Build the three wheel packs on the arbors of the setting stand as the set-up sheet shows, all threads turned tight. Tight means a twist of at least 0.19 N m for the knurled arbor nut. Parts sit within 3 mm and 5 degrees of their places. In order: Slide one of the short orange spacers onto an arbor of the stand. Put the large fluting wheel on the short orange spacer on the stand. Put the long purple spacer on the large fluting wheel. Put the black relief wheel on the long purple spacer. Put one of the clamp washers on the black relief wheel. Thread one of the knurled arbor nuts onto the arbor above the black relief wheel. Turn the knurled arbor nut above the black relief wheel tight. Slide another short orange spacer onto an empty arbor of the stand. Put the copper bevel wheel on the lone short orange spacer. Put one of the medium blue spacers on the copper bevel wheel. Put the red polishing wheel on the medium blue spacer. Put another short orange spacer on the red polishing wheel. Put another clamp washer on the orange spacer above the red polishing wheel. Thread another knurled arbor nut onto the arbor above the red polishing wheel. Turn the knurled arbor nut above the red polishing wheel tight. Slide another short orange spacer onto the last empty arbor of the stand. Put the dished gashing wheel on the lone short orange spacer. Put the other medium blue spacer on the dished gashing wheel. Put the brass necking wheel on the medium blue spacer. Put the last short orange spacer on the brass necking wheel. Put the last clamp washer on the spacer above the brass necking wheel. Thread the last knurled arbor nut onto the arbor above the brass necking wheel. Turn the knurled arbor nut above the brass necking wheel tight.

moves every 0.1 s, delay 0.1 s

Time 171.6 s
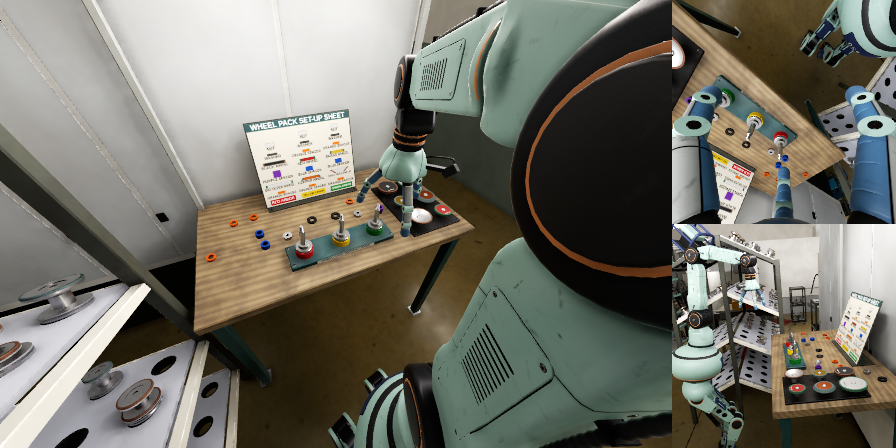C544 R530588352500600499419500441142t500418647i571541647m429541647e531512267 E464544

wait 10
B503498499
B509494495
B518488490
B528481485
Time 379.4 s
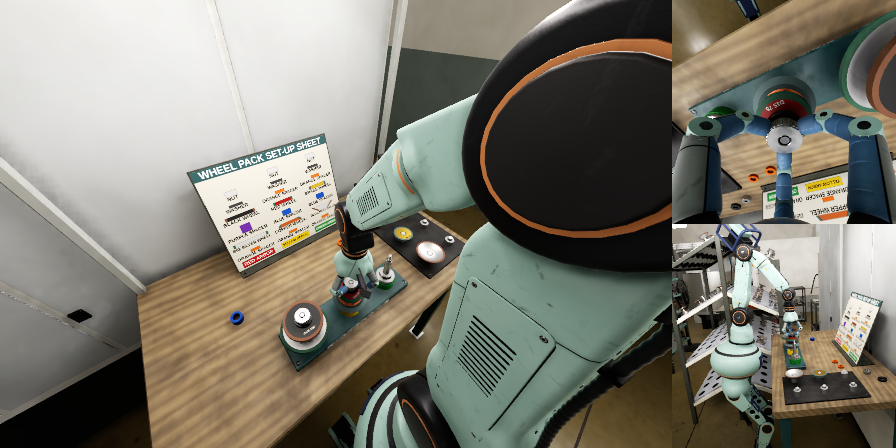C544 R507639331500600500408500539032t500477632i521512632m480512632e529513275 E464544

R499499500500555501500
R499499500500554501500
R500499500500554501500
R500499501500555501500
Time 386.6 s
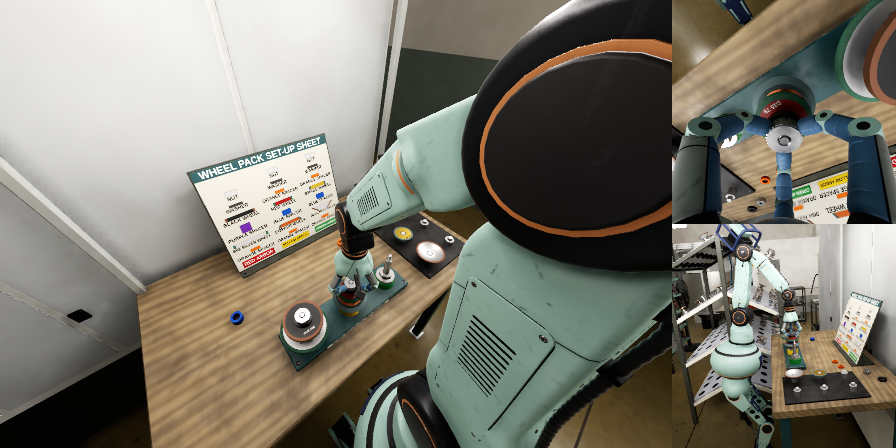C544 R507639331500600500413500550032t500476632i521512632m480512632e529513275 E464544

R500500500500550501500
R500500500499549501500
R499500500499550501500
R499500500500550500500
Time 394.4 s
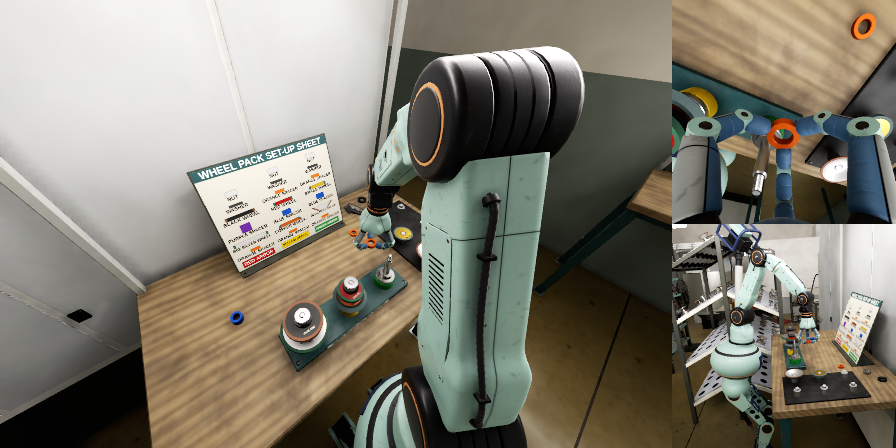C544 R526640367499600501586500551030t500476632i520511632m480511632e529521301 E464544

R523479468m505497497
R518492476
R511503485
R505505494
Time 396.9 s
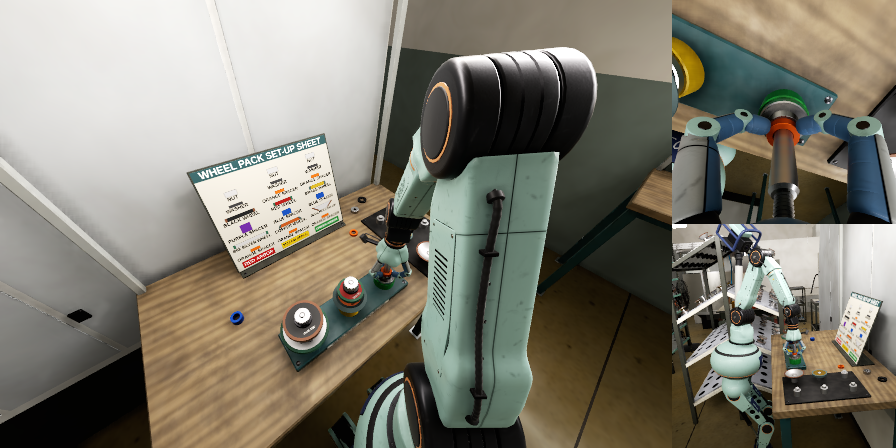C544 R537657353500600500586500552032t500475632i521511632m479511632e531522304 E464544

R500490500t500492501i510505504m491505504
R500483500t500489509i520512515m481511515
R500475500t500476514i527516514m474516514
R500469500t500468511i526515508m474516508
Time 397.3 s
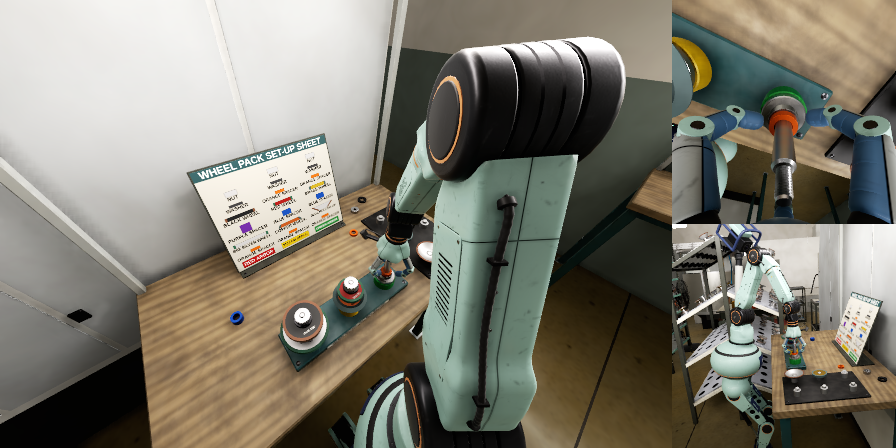C544 R537651353500600500586500552062t500464638i536520643m465519642e531521301 E464544

R500465499
R501463500
R506465503m497502500
R512469507
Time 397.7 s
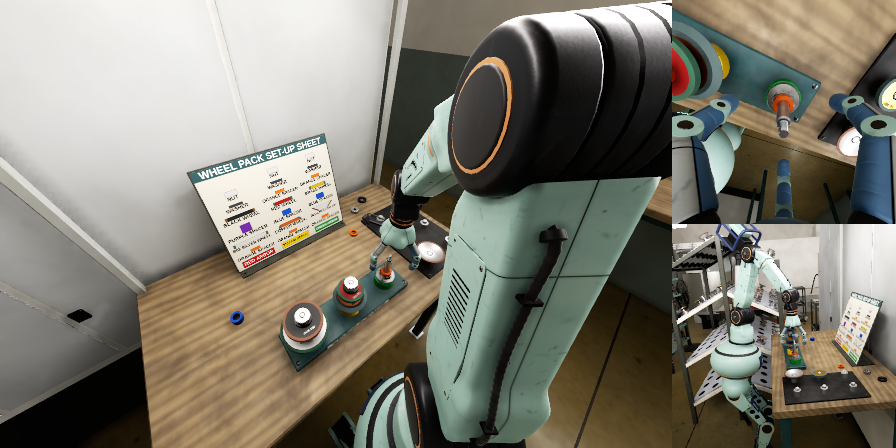C544 R537635353500600501586500551113t500435647i556532647m444532646e531516289 E464544

R521479512i500501500
R529492517
R533502519
R534506519
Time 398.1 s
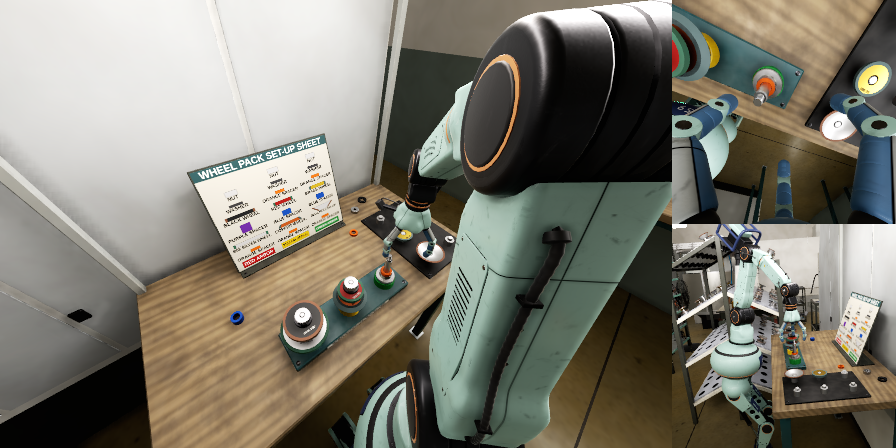C544 R547628359499600500586501551114t500435646i556533647m443533647e533516288 E464544

R532509518
R532512517
R532514517
R531515517
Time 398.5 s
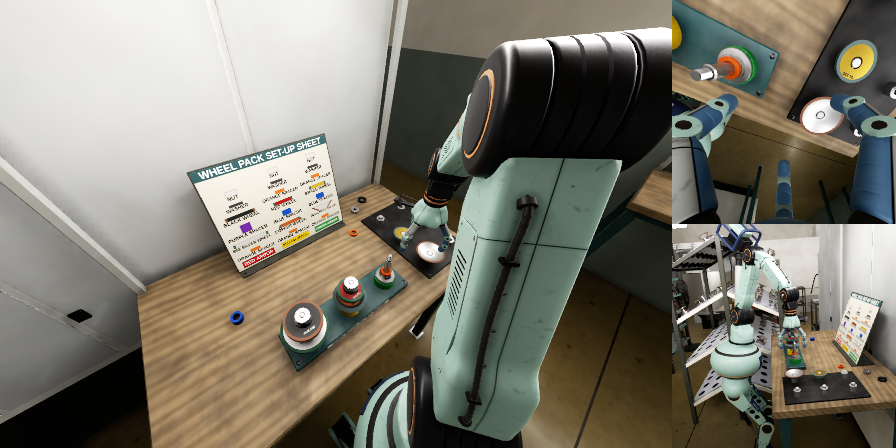C544 R562632366499600500586501551114t500435646i556533647m443533647e538519298 E464544

R530518517
R528520515
R526524514
R523526513
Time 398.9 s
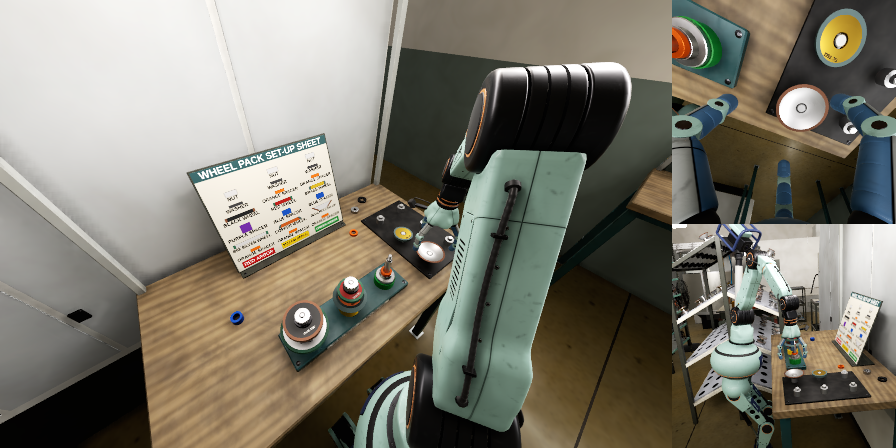C544 R575641374499600500586501551114t500435646i556533647m443533647e546525309 E464544

R517527509
R511526506
R505521503
R502515501
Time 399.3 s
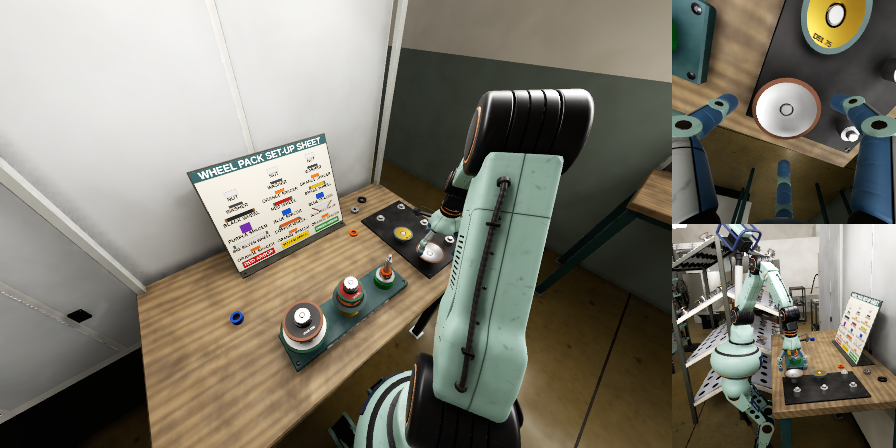C544 R581652378499600500586501551114t500435646i556533647m443533647e552532319 E464544

R500507500
R500503500
hold
hold
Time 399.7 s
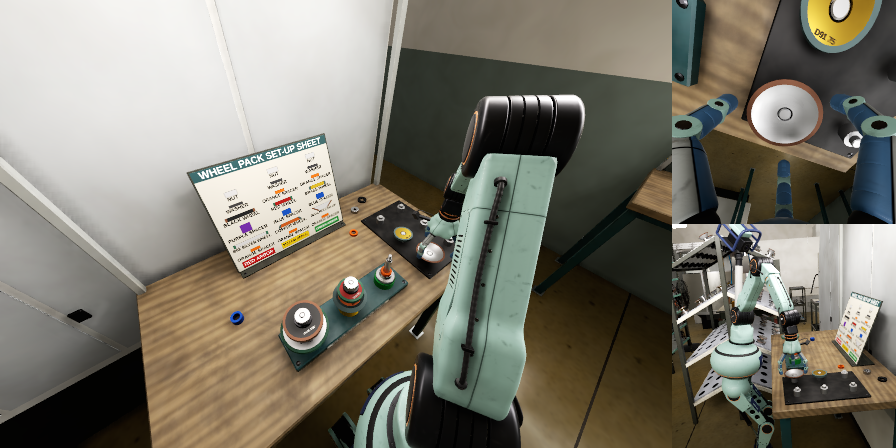C544 R582655378499600500586501551114t500435646i556533647m443533647e553534321 E464544

R499505501500500499500t500505500i497498500m504498500
R498511502
R499512501i496498500m504498500
R500509501t500502500i496498500m504497500
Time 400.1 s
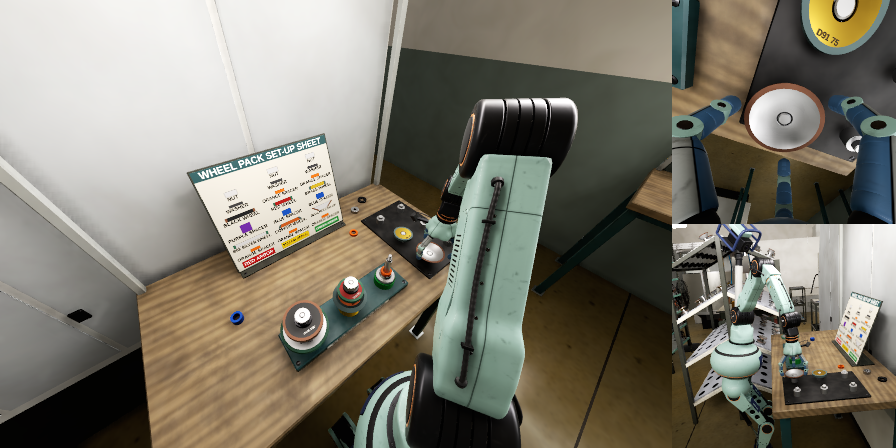C544 R581658378500600500586500551107t500439646i554531647m446531647e553535322 E464544

R500506500i496498500m504497500
Rt500502500i496498500m505497500
R500501500t500503500i496497500m505498500
Rt500503500i496497500m505498500
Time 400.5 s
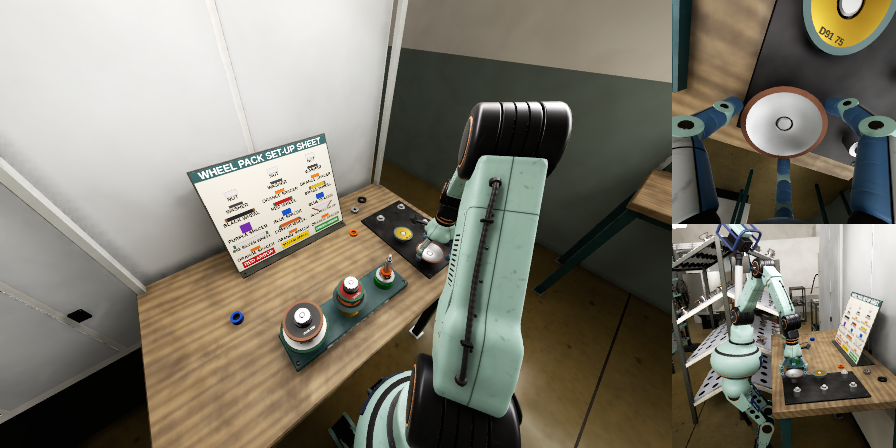C544 R581660378500600500586500551099t500441646i549529647m451528646e553537324 E464544

Rt500503500i501500500m500501500
Rt500503500i501500500
Rt500501500i496498500m504497500
Rt500504501i491495500m510494500
Rt500507501i489494500m512493500
Rt500507500
R500498500m510495500
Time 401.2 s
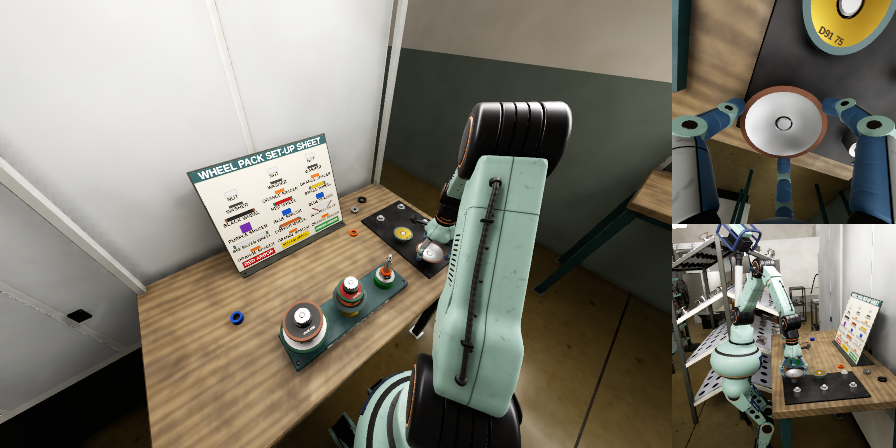C544 R581660378500600500586500551094t500444647i548527647m453527647e553537324 E464544

R499487499
R497473498
R490462494
R482456490
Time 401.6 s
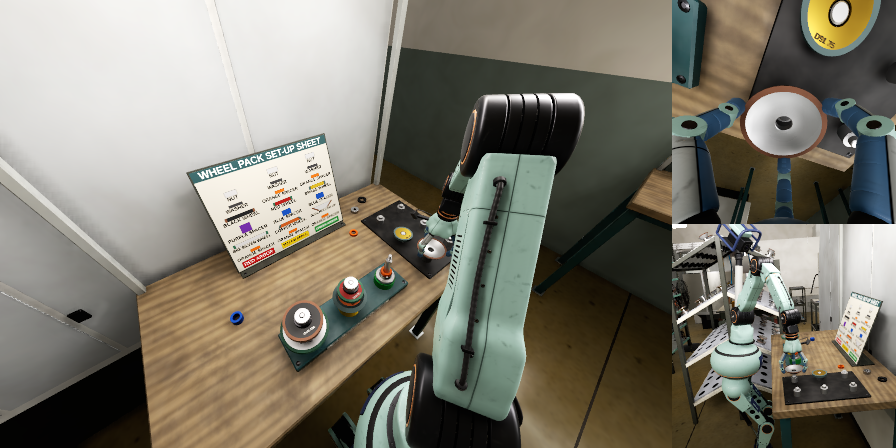C544 R580653378500600500586500551094t500444647i548527647m453527647e552534320 E464544

R472457485
R465464481
R460470478
R457475476
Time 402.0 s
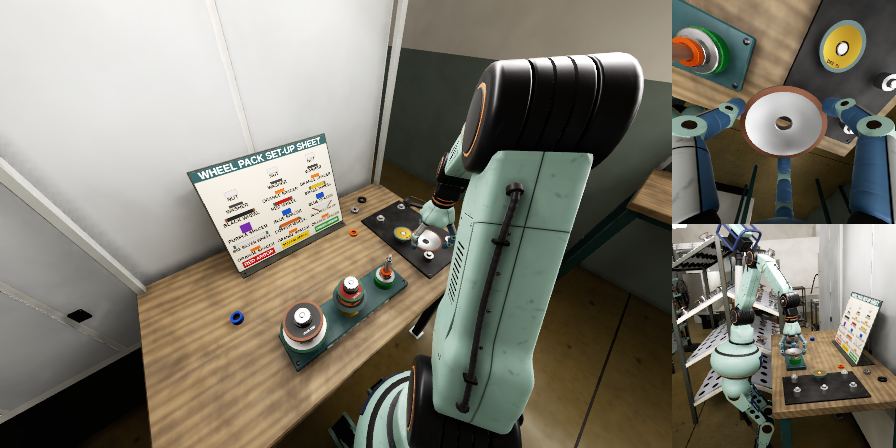C544 R567635370501600501586499551094t500444647i548527647m453527647e543523306 E464544

R456478476
R456479476
R456483476
R458488477
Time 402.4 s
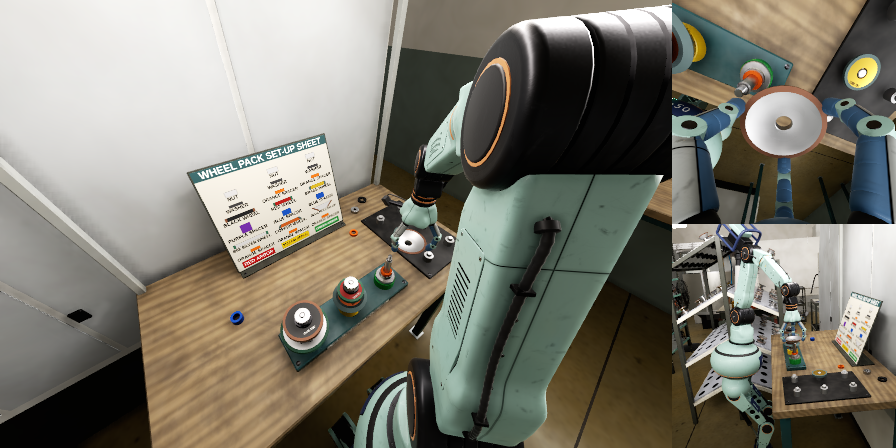C544 R548626360501600501586499551094t500444647i548527647m453527647e534517290 E464544

R469499483
R481508489
R491508495i491494500m509494500
hold
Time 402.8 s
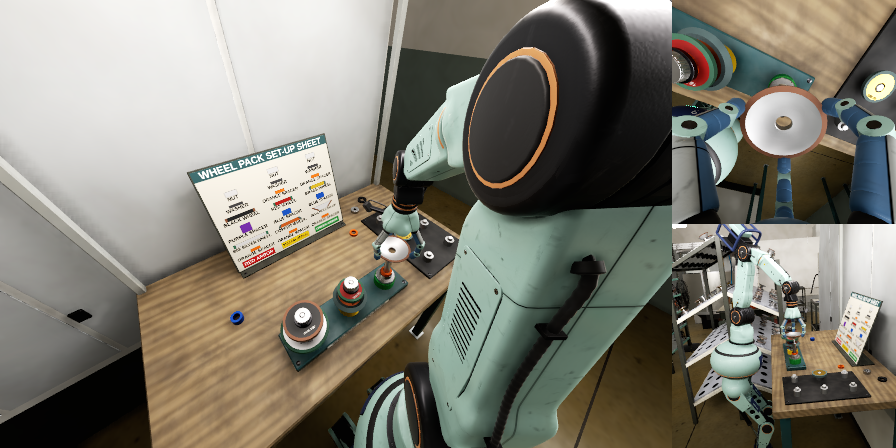C544 R537626353501600500586499551094t500444647i548527647m453527647e531514282 E464544

hold
hold
R501510500
R501519500
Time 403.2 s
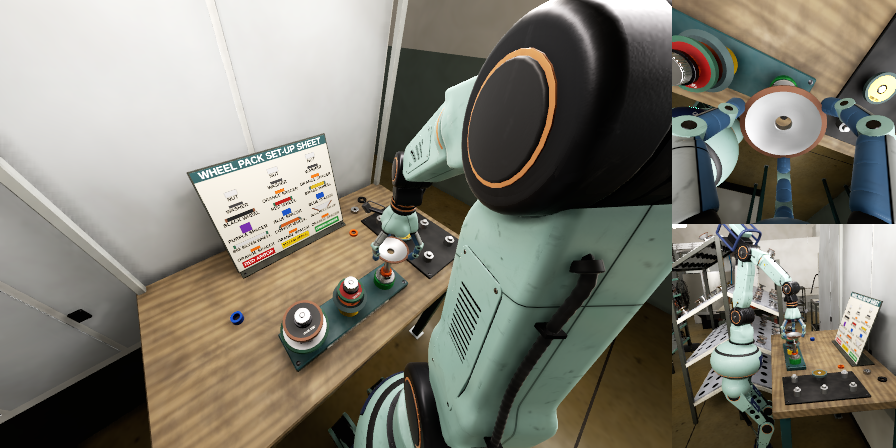C544 R536627353501600500586499551094t500444647i548527647m453527647e531514282 E464544

R501519500
R500516500
R500516499
R500518500
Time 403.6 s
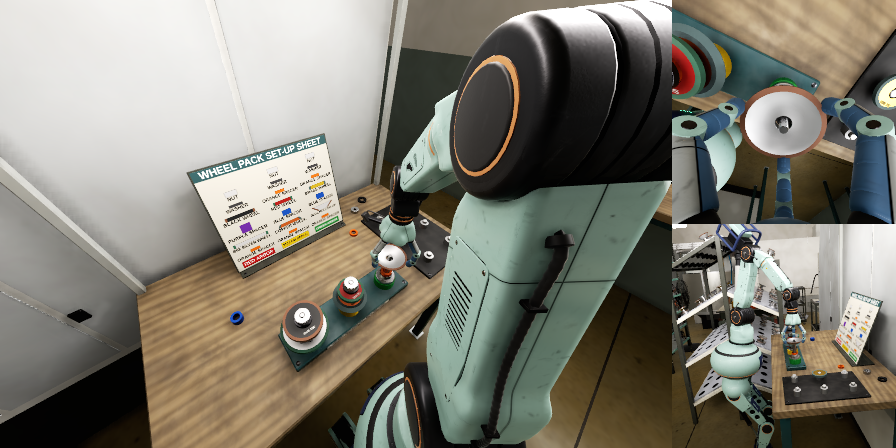C544 R537636353501600500586500551094t500444647i548527647m452527647e531516287 E464544

R500524500
R500526500
R500521500
R500512500
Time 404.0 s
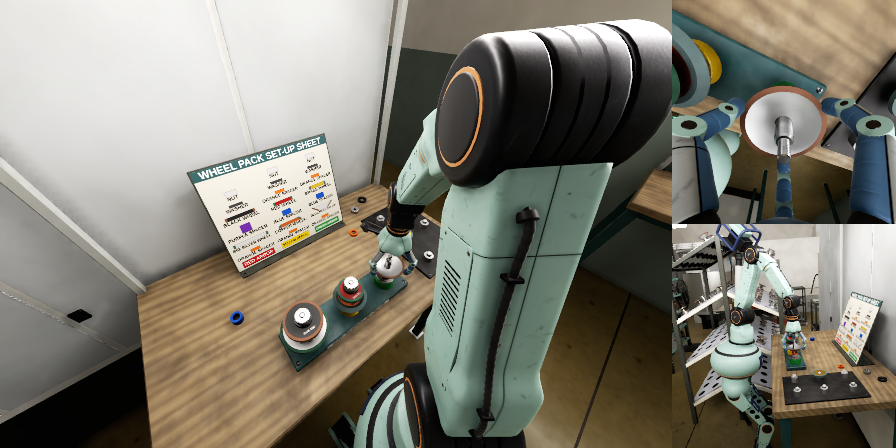C544 R537646353501600500586500551094t500444647i548527647m453527647e531518295 E464544

R500505499
hold
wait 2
Rt500503500i496497500m505497500
R500499500500501500500t500501500i500500501m500500501
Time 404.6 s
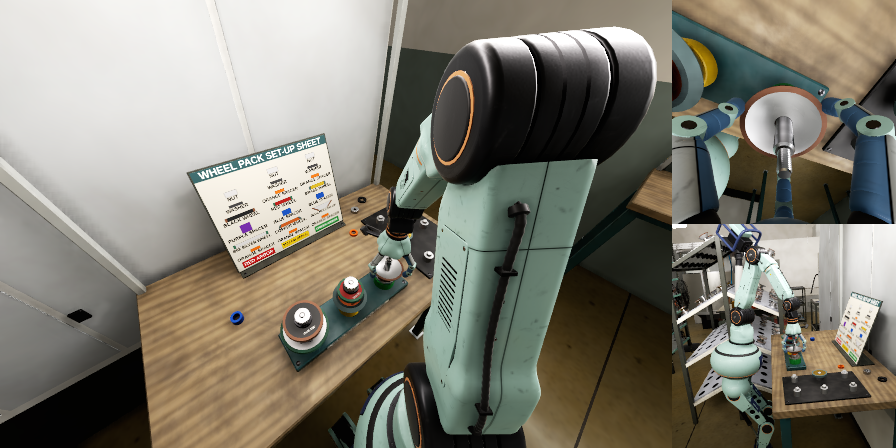C544 R537648353501600500586500551094t500444647i548527647m453527647e531519297 E464544

R500498500t500498500i502501500m498501500
R500496500t500496500i503502500m496502500
R500487500t500490500i508505500m491505500
R500477500500500501500t500492500i507505500m492505500
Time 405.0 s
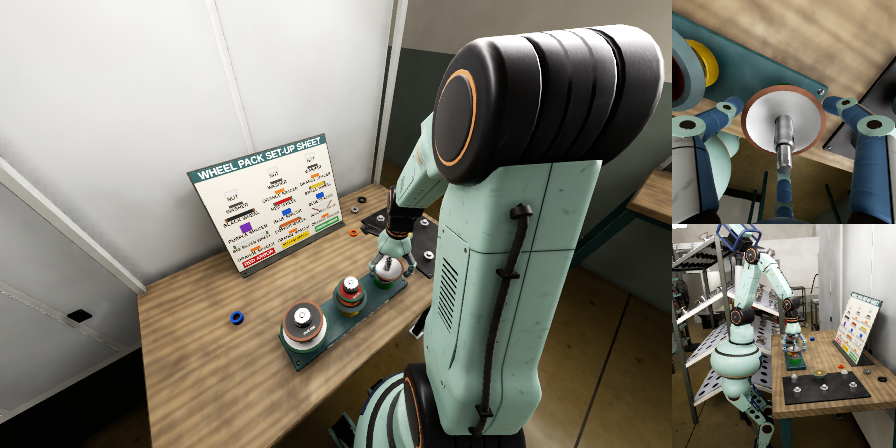C544 R537647353501600500586500551101t500440647i551528647m449529647e531519296 E464544

R500467500m495503499
R500463500t500499500i502502499
R500468500
R500477500500500501500
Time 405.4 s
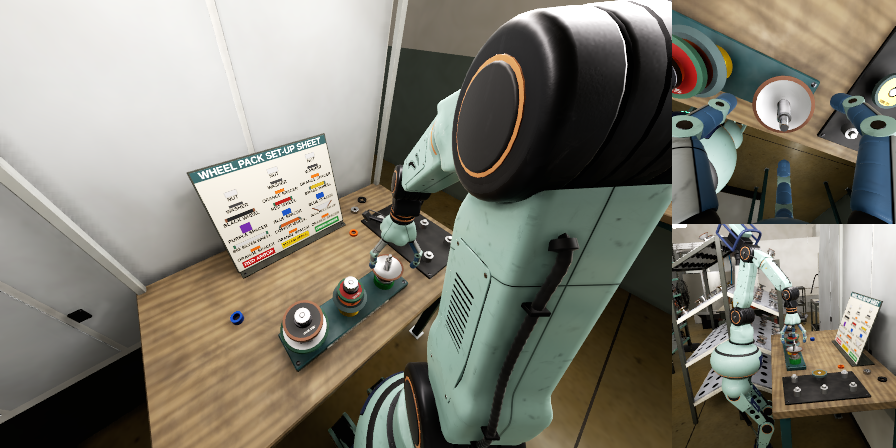C544 R537632353500600500586500551116t500434647i557533647m443533647e531516287 E464544

R500488500
hold
hold
hold
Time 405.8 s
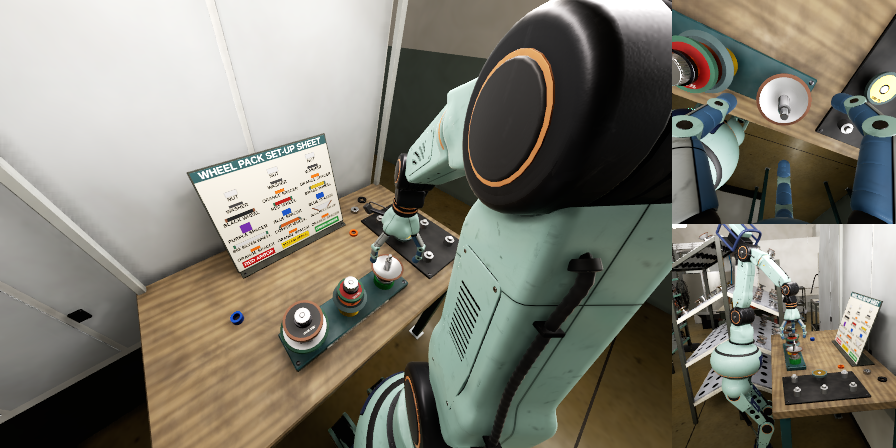C544 R537628353499600500586501551116t500434647i557533647m443533647e531515282 E464544

R492493498t500507500i495497500m505497500
R482486495t500513500i490494500m511494500
R467489492i490494500m511494500
R455497489t500507500i490494500m511494500
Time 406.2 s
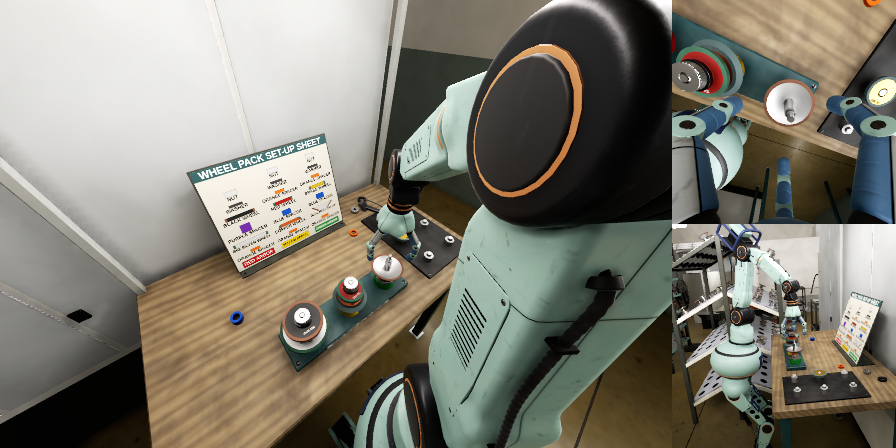C544 R531624351499600501586500551099t500443647i551529647m450529647e531514279 E464544

R450503487t500503500i490494500m511494500
R449506487t500503500i490494498m511494496
R449508487t500506500i490494494m510494492
R449508487t500508500i490494489m511494487
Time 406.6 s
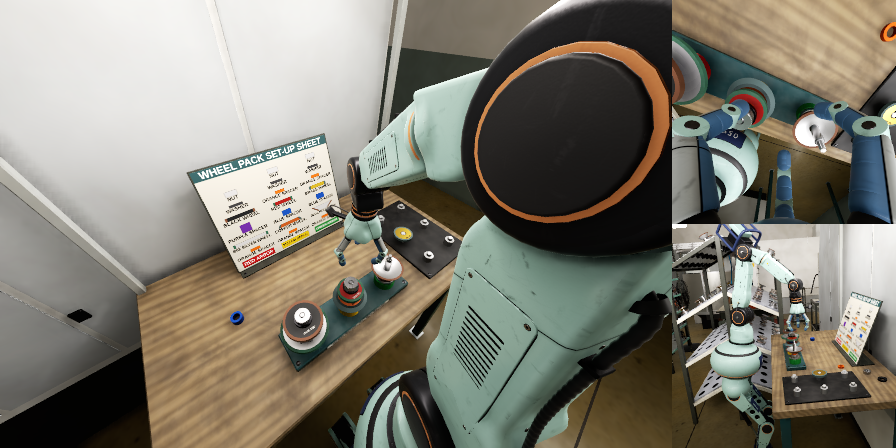C544 R510625346500600501586499551076t500449647i539522645m464521644e529514277 E464544

R448508487t500511494i491495488m504498494
R448508487t500512490i496498494m503498494
R449507487t500512487i498499496
R450507487t500509496i496498498m505497497
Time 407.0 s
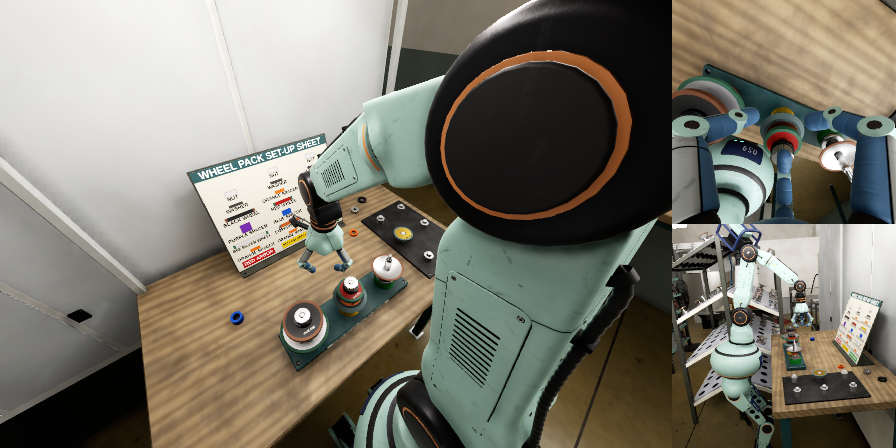C544 R487629340500600501586499551052t500463639i528516634m471517634e526515280 E464544

R449509487t500509501i487493493m513493494
R449510487t500497503i501500500m499500500
R450511488t500498496i504502502m496502502
R450513487t500497496m494504503
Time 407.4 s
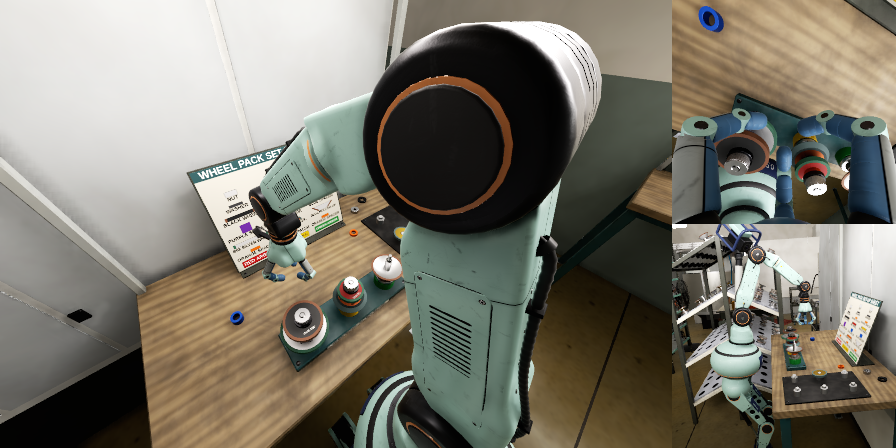C544 R465632335500600501586499551040t500469638i523513631m477513631e517518285 E464544

R450516487499500501500t500500497m497502501
R451518488t500500499
R452522488
R454525488t500500499
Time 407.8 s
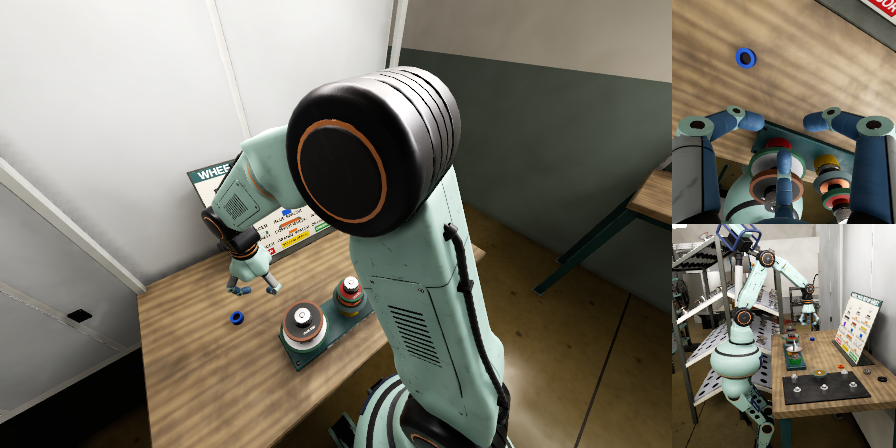C544 R444639329500600501586499551048t500468633i527516633m472516633e504523291 E464544

R458530490
R462535491
R471540493
R479542495
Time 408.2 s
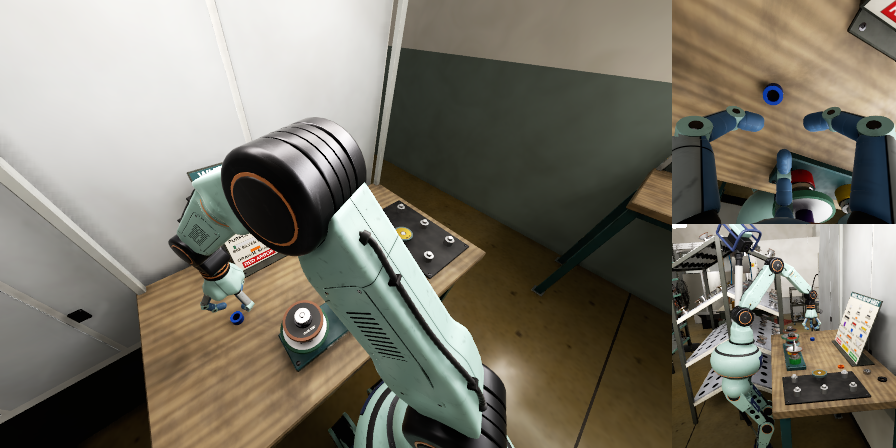C544 R426653325500600500586500551048t500468633i527516633m472516633e488534295 E464544

R487536497
R495526499500501501500
R499513500
R501504501500500501500
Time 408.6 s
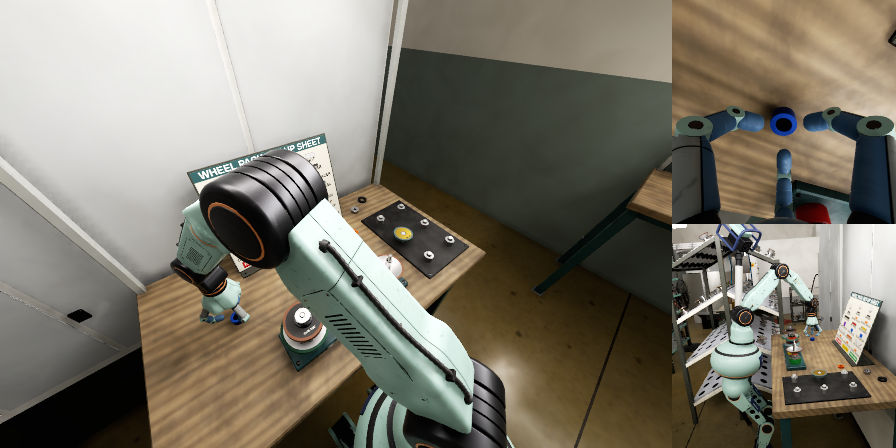C544 R422666324500600500587500550048t500468633i527516633m472516633e478543297 E464544

hold
R500500500
R500502500t500504500i495497500m504497500
R501511499
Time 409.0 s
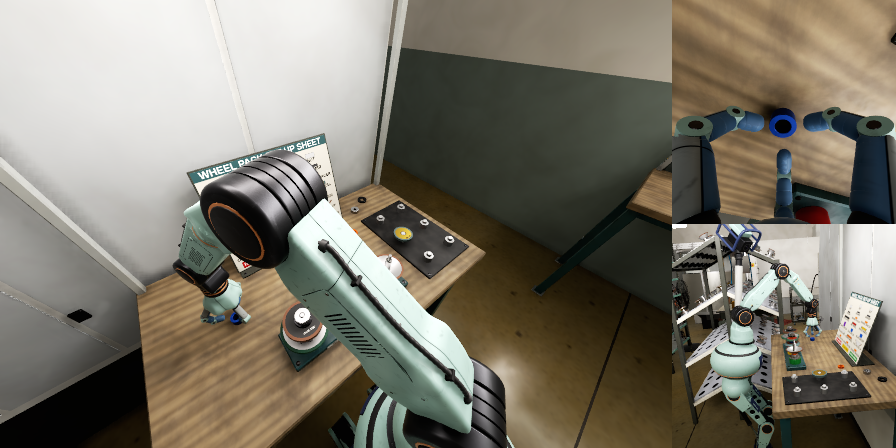C544 R422667324499600500586501550048t500468633i527516633m472516633e478543298 E464544

R503518498i495497500m505497500
R502515498t500504500i495497500m505497500
R501509499t500506500i495497500m505498500
Ri495497500m505497500
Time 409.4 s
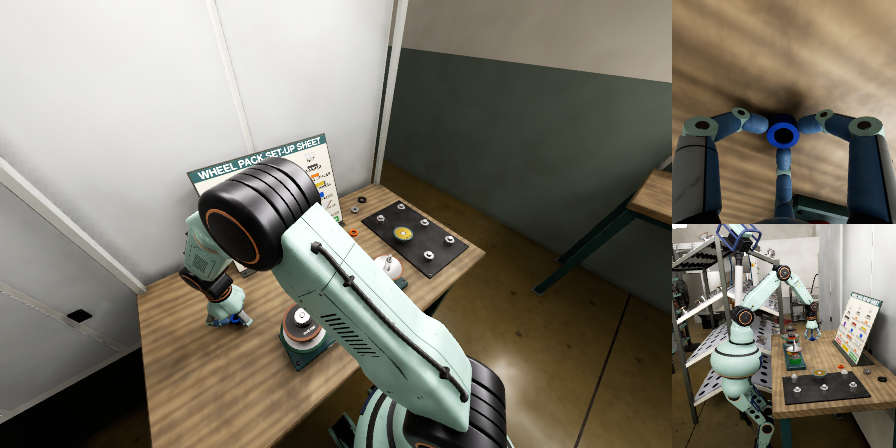C544 R422673323499600500586501550034t500474633i521512633m478512633e476546299 E464544

R500501500t500499500i499500499m501500499
Rt500500499i496498498m503498498
Rt500503498i494496496m506496496
Rt500504498i493496496m507496496
Ri495497497m505497497
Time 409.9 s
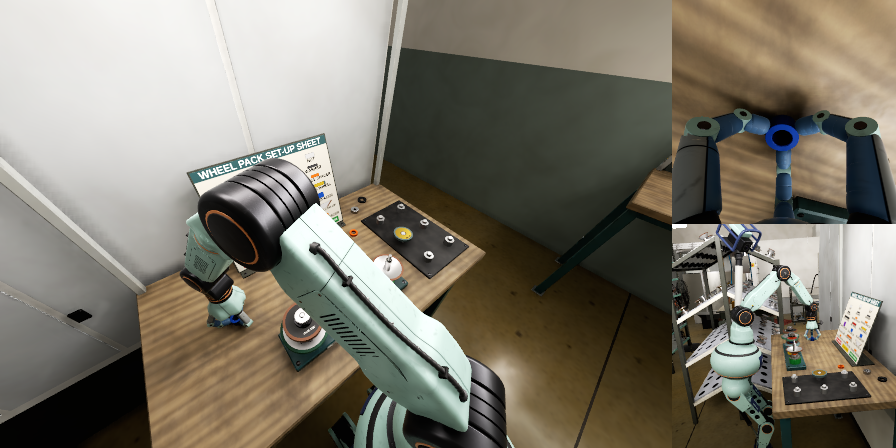C544 R422673323499600500586501550031t500475632i519510633m480511632e476546299 E464544

R500498500t500502499i496498498m504498498
R502488501
R505476501
R513466503
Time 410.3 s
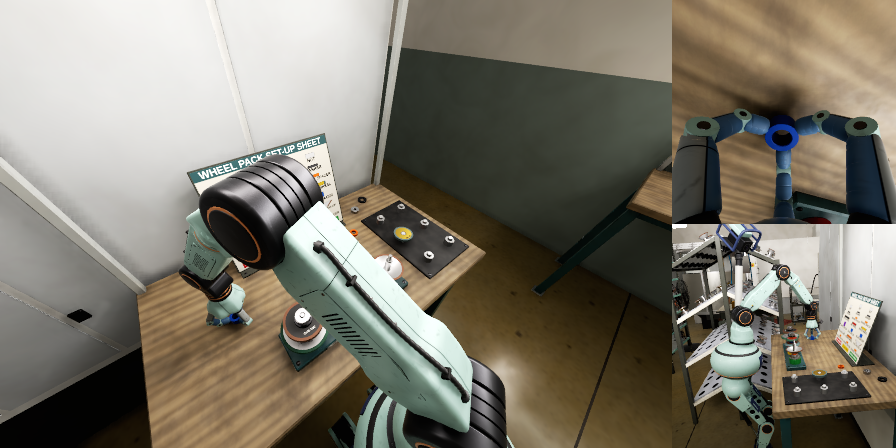C544 R423670323499600500586501550031t500474632i519510632m480511632e477545299 E464544

R522461506
R532463508500500499500
R539468510t500504498i495498497
R543474511i494497497m505497497
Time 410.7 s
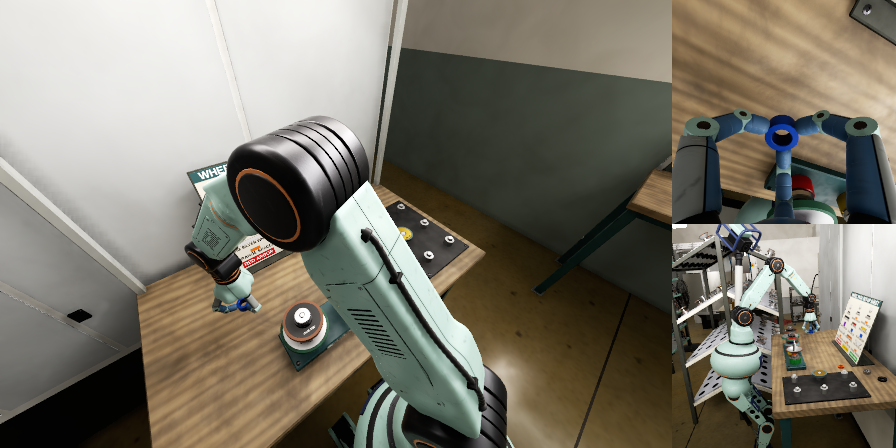C544 R434654326499600501586501550031t500474632i519510632m480511632e488534296 E464544

R545478512
R547481512t500504498
R548484513
R548486513
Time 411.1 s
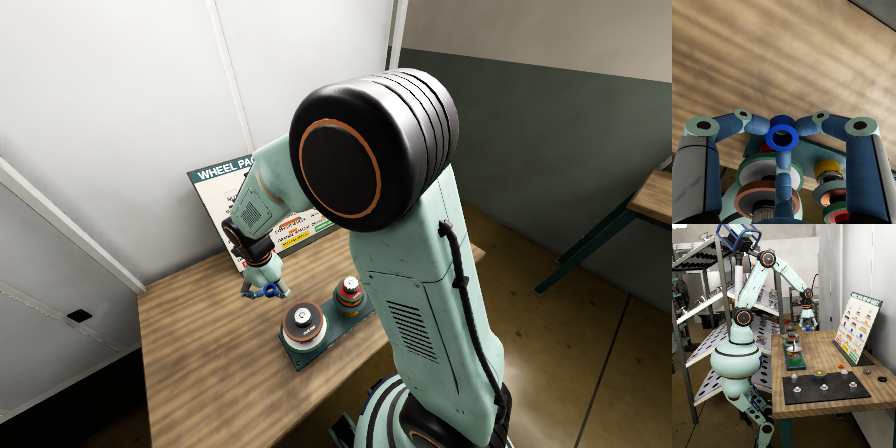C544 R454644331499600500586501550030t500475632i519510632m480511632e504524292 E464544

R549487513
R549488513
R549489513
R549489513
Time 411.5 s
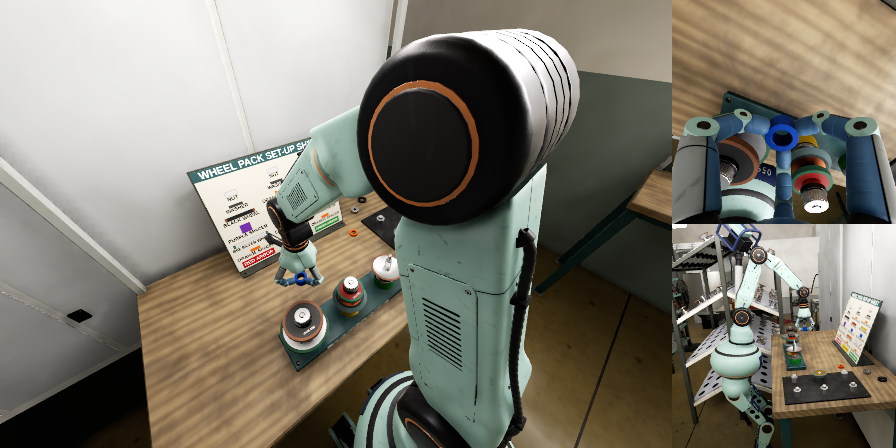C544 R476639337499600500586501550030t500475632i519510632m480511632e516518288 E464544

R550489513
R550489513
R549489514
R549489514
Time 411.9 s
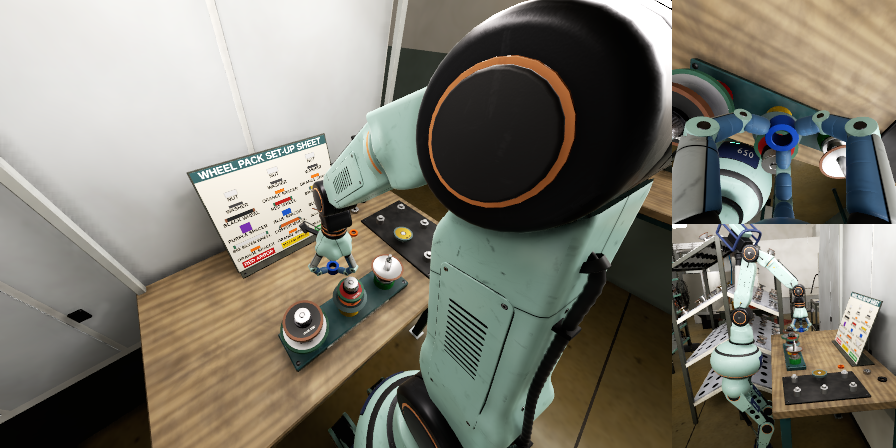C544 R497634342498600500586501550030t500475632i519510632m480511632e525515283 E464544

R549489513
R551489513
R550490513
R548494513
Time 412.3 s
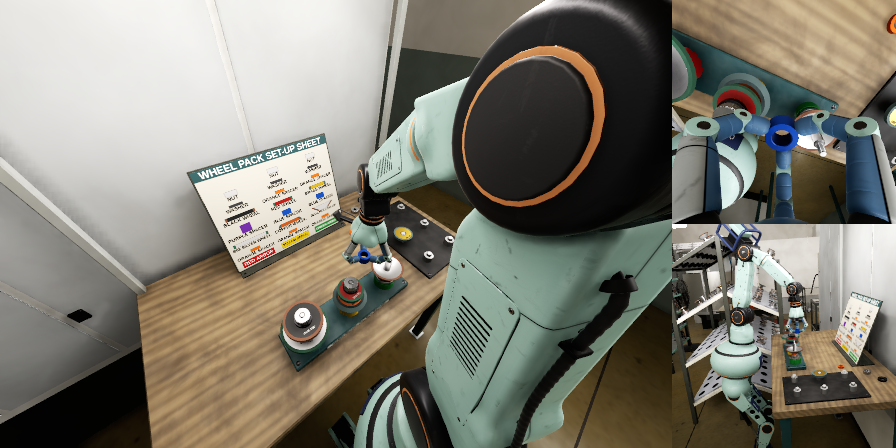C544 R519629348498600500586502550030t500475632i519510632m480511632e529514280 E464544

R545499512
R533506509
R519512506
R508509503501500498500
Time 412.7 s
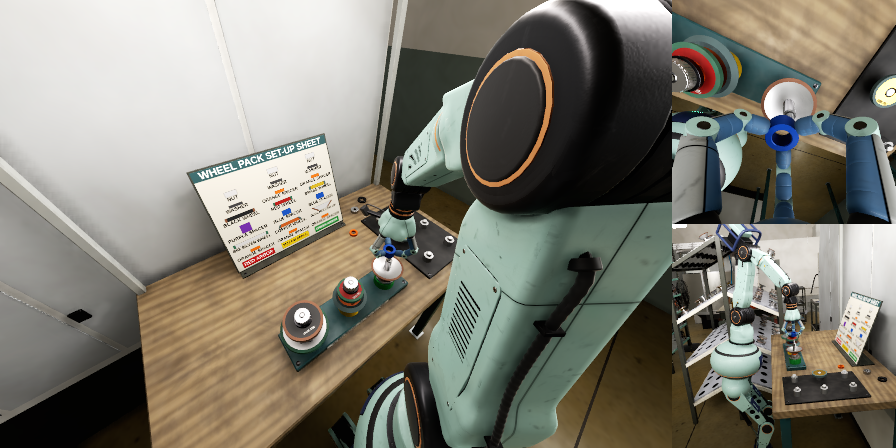C544 R535630352498600500586502550030t500475632i519510632m480511632e531515282 E464544

R502503501t500503499i497497498m503498499
hold
hold
R501509502
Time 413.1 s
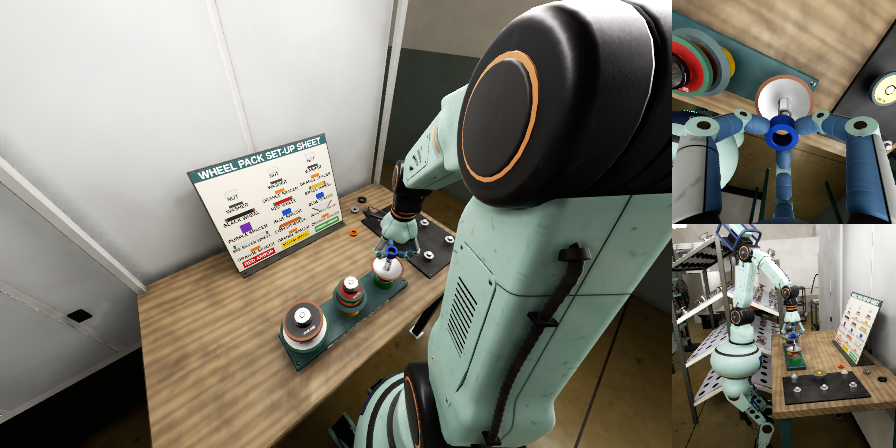C544 R537631352500600501587500550031t500475632i519510632m480511633e531515284 E464544

R501517503
R500519502
R500516501
R500515500
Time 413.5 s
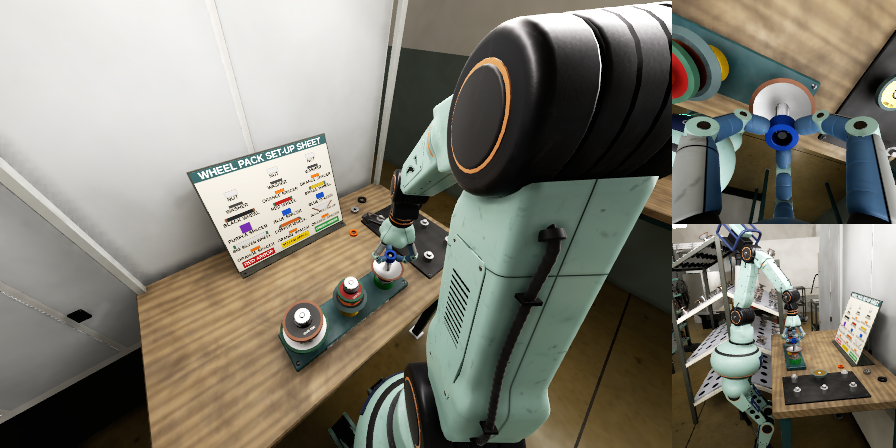C544 R537638353500600500586500550031t500475632i519510632m480511633e531516289 E464544

R500516499
R500520499
R500522500
R500518500i495497498m504497498
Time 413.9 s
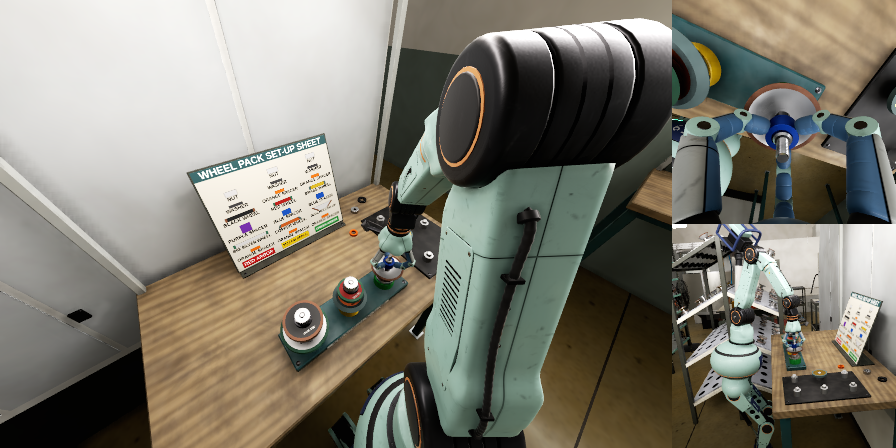C544 R537646353500600500587500550031t500475632i519510632m480511633e531518295 E464544

R500511499t500504498i495497497m505496497
R500505499
hold
Ri494497497
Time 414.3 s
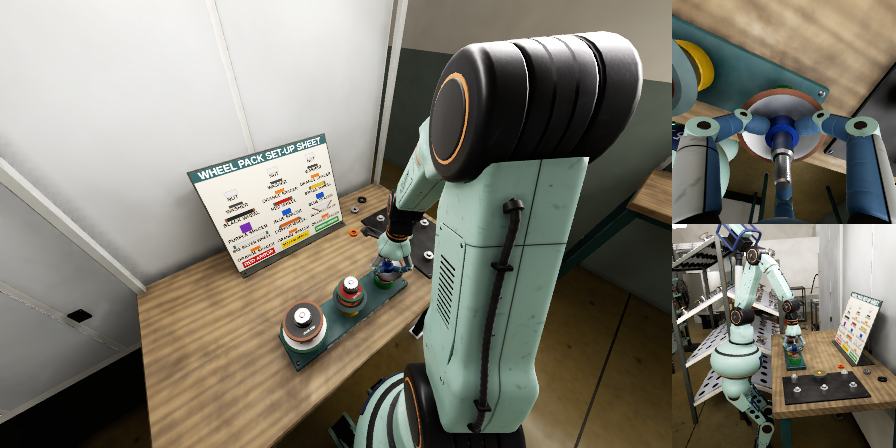C544 R537650353500600501586500550030t500475631i519510632m480511632e531520299 E464544

hold
Rt500503499i496497498m504497498
R500500500t500501500i499499500m501499500
R500499500t500499500i501500500m499500500
R500499500t500497500i503502500m497502500
R500496500t500495500i504502500m496502500
R500485500t500491506i516510511m485509511
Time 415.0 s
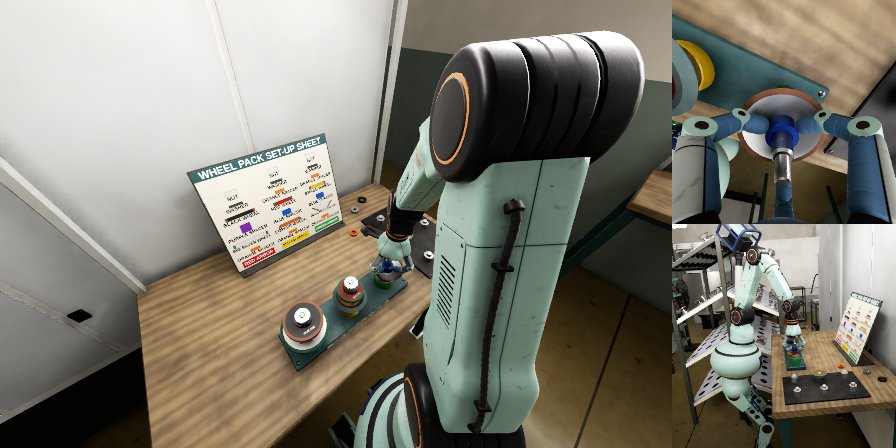C544 R537650353500600501586500550035t500473632i521512632m478512632e531520298 E464544

R501473500t500481513i524514514m477514514
R502461502t500478513i521512511m480512511
R504456508i512507504
R512473524499500500500
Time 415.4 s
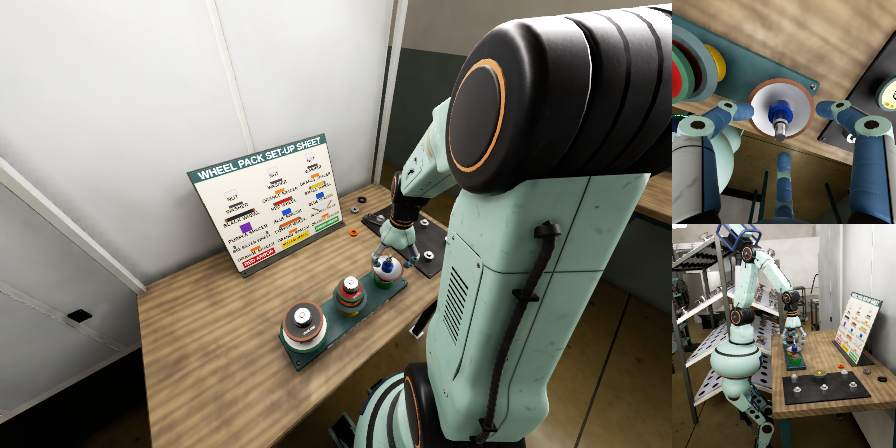C544 R537636354500600501587500550084t500451645i544525646m456525646e531517290 E464544

R521494540
R525510548t500498500m499501500
R524516547t500499500
R524519546
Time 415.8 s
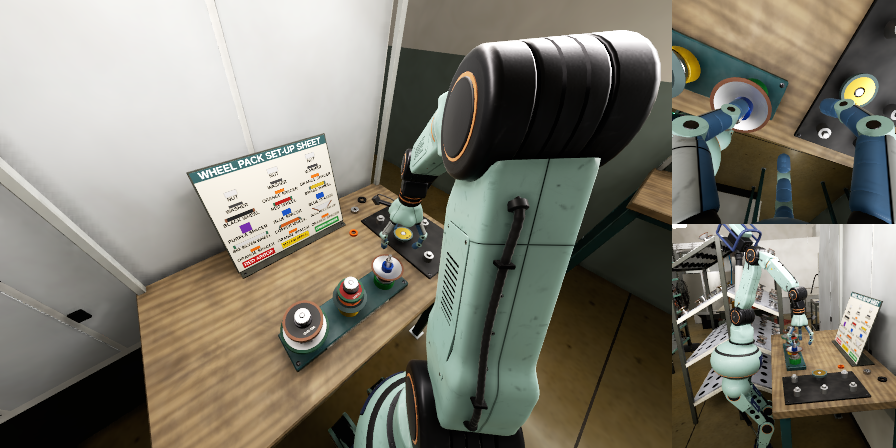C544 R546634371499600500587501550091t500446647i547526647m454527647e534520299 E464544

R523521545
R523523545
R523525544
R521529539
